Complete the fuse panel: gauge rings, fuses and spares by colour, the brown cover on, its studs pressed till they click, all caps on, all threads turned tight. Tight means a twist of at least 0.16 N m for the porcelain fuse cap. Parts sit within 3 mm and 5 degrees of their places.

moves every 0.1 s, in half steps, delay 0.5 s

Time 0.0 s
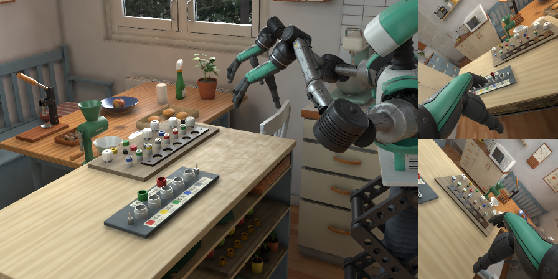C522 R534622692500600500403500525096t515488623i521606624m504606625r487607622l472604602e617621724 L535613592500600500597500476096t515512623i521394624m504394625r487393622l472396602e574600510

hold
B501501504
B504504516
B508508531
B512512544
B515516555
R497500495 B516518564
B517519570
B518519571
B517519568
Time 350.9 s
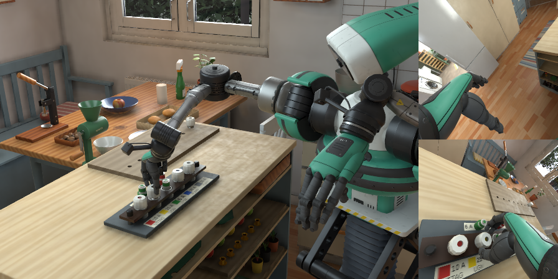C522 R458666570500600500449500586043t515518624i524576625m507576625r490540566l478539559e505605623 L551613442500600500577500564096t515512623i521394624m504394625r487393622l472396602e641599425

R500500502498438502500e550528529
R500500502498480502500
hold
R500500500
Rt500503500i500498500m500497500
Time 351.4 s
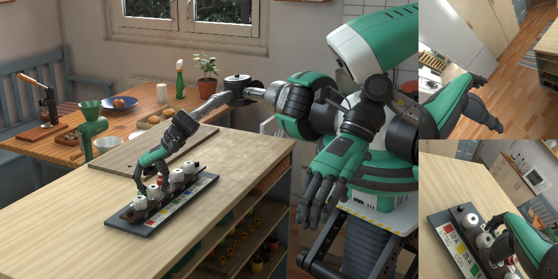C522 R458667570501600501400501501043t515518624i524576625m507576625r490540566l478539559e524618642 L551612442500600500577500564096t515512623i521394624m504394625r487393622l472396602e641599425

R500500502t500505500i500496500m500495500
R500502500t500505500m500495500
Rt500504500i500496501m500495500
R498500500500506500500t500499500i500496501m500498500
R500500500500544498500i500495500m500500499
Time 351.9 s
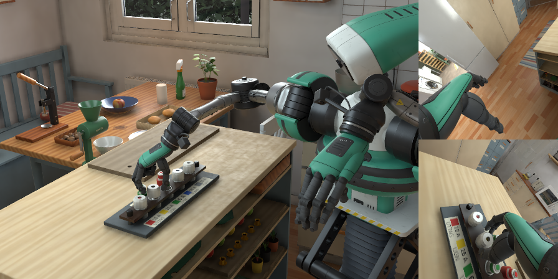C522 R458667570499600500401499483043t515518624i524576625m507576625r490540566l478539559e530621646 L551612442500600500577500564096t515512623i521394624m504394625r487393622l472396602e641599425

R500502500500586498500i500493500
R500502500502606500500t500504499i500497499m500497499
R500500500502610500500t501511498i499494498m499493499r500500498l501500499
R502500502502610500500t501517497i498492498m499491498r500500497l501500497
R502500502502610500500t502517496i498491497m499491497r500500497
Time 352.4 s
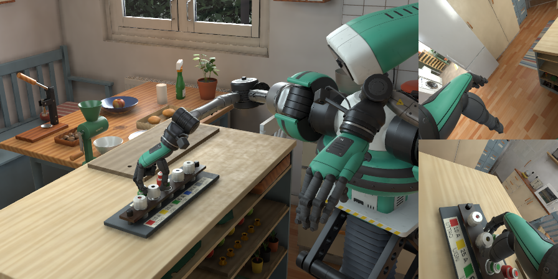C522 R457668571500600500401500490035t515521624i524570626m507571626r490540566l478539559e530621646 L551612442500600500577500564096t515512623i521394624m504394625r487393622l472396602e641599425

R502500502502610500500i498490497m500491497r500500497l501500497e441464419
R502500500502610500500t501516496r500500497
R502500500500610500500r500500497l500500498
R502500500500608500500r500500497l500500498e475492448
R502500500500608500500
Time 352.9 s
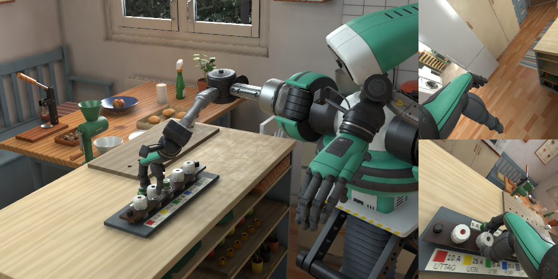C522 R457668570500600499437500577031t515523624i524568626m506570625r490540564l479539557e511610631 L551613442500600500577500564096t515512623i521394624m504394625r487393622l472396602e641599425

R502500500500608500500t499516497r500501497l500501498e488498472
R502500500500608500500
R500500498500610500500
R500500498498610500500t500516496i499491498r499501499l500501499
R502500498498608502500e510508530
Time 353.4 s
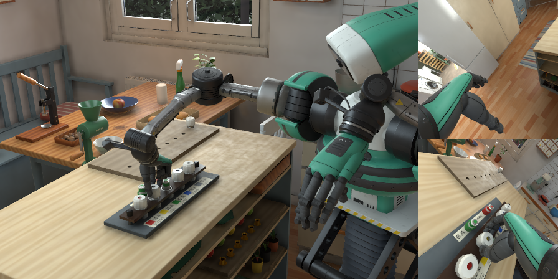C522 R457668571499600500535500594031t516523624i524568625m506569625r490540560l479539554e499605612 L551613442500600500577500564096t515512623i521394624m504394625r487393622l472396602e641599425

R500500498500608502500
R500500498500608500500r500501499
R500500498498608500500t500514497
R500500498498610502500t500516496r500502499
R500500498500610502500
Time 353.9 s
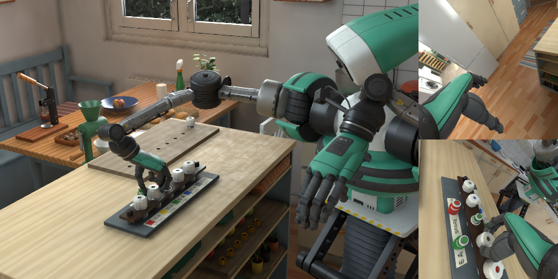C522 R458668571500600500598500518031t515523624i525568625m506569625r490541557l478541552e498606609 L551612442500600500577500564096t515512623i521394624m504394625r487393622l472396602e641599425

R498500498500608502500
R498500498498608502500
R498500498498602502500e575528559
R498500498498564502500
R498500498498522500500
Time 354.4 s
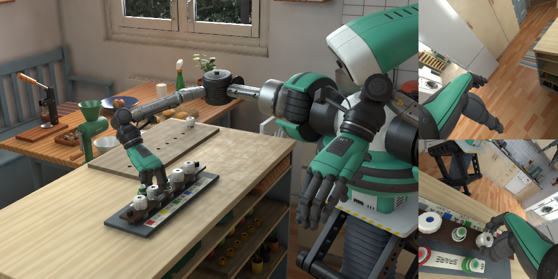C522 R458668571500600501566501425031t515523624i525568625m506569625r490543556l478541551e507610626 L551612442500600500577500564096t515512623i521394624m504394625r487393622l472396602e641599425

hold
R498500500500500500500
R498498500
hold
Rt500513497i498494498m500494498
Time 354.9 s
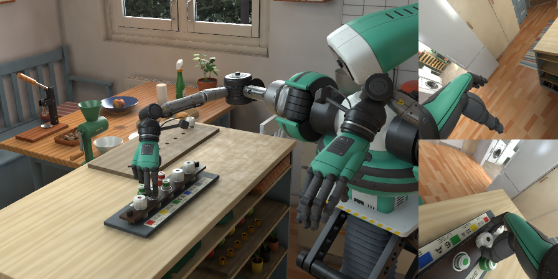C522 R458668570500600500492500400031t515523624i525567625m506569625r490543556l478541551e524616642 L551612442500600500577500564096t515512623i521394624m504394625r487393622l472396602e641599425

Rt500504499i499498499m500498499
Rt500499500i500501500m500501500
R498496500t500499500m500501500
R498496500500492500500t500499500i500502500m500502500
R498496502502456500500t500498500i500502500m500503500
R500496502502418500500t500496500i500506500m500505500r500499501l500499501
R500498500500400498500t500497500i499507500r500500503l500499504
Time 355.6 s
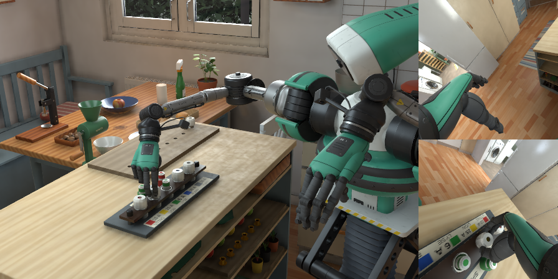C522 R458668570500600500492500400032t515521624i525568625m506569625r490543556l478541551e525616643 L551612442500600500577500564096t515512623i521394624m504394625r487393622l472396602e641599425

R500498498500396498500t500499500i499504500r500499504l500499503
R500496498500396498500r500497505l501499506
R502494500502396498500r500497504l501499504e441474421
R502496500502396498500r500498504l501499504
R500494500502396500500r500500502l500500502
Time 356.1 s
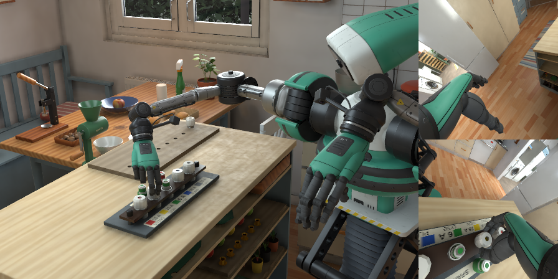C522 R457667571499600500541500409043t515517624i525575625m506575625r490543557l478540553e514612635 L551612442500600500577500564096t515512623i521394624m504394625r487393622l472396602e641599425

R502498500502398498500r500500502
R502500500502398498500r500500502
R500500500502396500500r500500502e486486466
R500500500502396500500e494478480
R502498502502396500500
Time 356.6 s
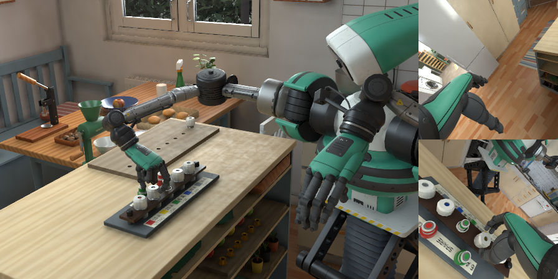C522 R457666570499600499596501473044t515517624i524576625m506575625r490540564l479539559e502607619 L551612442500600500577500564096t515512623i521394624m504394625r487393622l472396602e641599425

R502500502502396500500
R500498500502398500500e508490518
R500500500502398500500
R502500500502398500500
R502502500502398500500
